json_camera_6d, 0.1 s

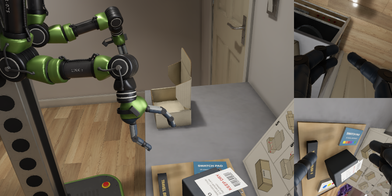R 38 112 857, 69 68 24, 70 -72 3, 85, tips 0 -52 146, 12 50 147, -12 50 147. L -111 -187 1407, 25 91 34, -21 -29 93, 14, tips 0 16 146, 12 -15 147, -12 -16 147. Base. Camera 1423, -9 -88 -47
{"right": {"position": [0.038, 0.112, 0.857], "rotation": [-0.196, -0.149, 0.969, 0.697, -0.717, 0.030], "gripper": 0.085, "thumb": [0.000, -0.052, 0.146], "index": [0.012, 0.050, 0.147], "middle": [-0.012, 0.050, 0.147]}, "left": {"position": [-0.111, -0.187, 1.407], "rotation": [-0.945, 0.304, -0.118, -0.209, -0.287, 0.935], "gripper": 0.014, "thumb": [0.000, 0.016, 0.146], "index": [0.012, -0.015, 0.147], "middle": [-0.012, -0.016, 0.147]}, "base": [0.000, 0.000, 0.000]}

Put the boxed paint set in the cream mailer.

{"right": {"position": [0.040, 0.114, 0.851], "rotation": [-0.116, -0.163, 0.980, 0.703, -0.710, -0.034], "gripper": 0.085, "thumb": [0.000, -0.052, 0.146], "index": [0.012, 0.050, 0.147], "middle": [-0.012, 0.050, 0.147]}, "left": {"position": [-0.111, -0.187, 1.408], "rotation": [-0.945, 0.304, -0.118, -0.209, -0.287, 0.935], "gripper": 0.014, "thumb": [0.000, 0.015, 0.145], "index": [0.012, -0.015, 0.146], "middle": [-0.012, -0.015, 0.147]}, "base": [0.000, 0.000, 0.000]}
